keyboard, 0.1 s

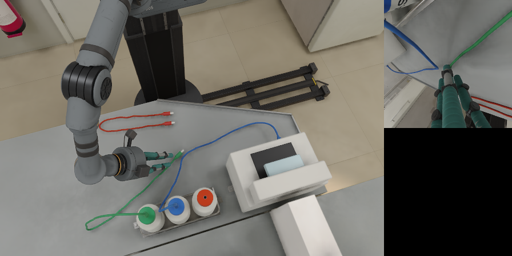R -96 968 287, 60 74 30, -60 66 -45, 24. Base. Camera 1023, -1 92 38, 100 1 0

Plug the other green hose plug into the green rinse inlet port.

> f1
